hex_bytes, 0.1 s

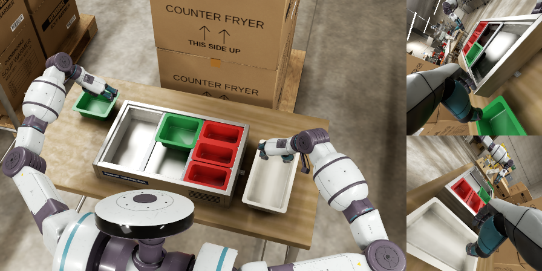R 257 1492 1066, 10 94 31, -95 0 31, 53, tips 21 21 153, 30 95 155, 6 95 154. L -461 1508 1418, 13 93 35, -96 2 29, 54, tips 21 -21 153, 30 -95 154, 6 -95 154. Base. Camera 1678, -1 78 62, 100 2 0

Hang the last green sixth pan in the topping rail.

8008008008008008008C58008008008008008008008008007AF90985D7FE80D8088C5800800800800800800800800800800800800
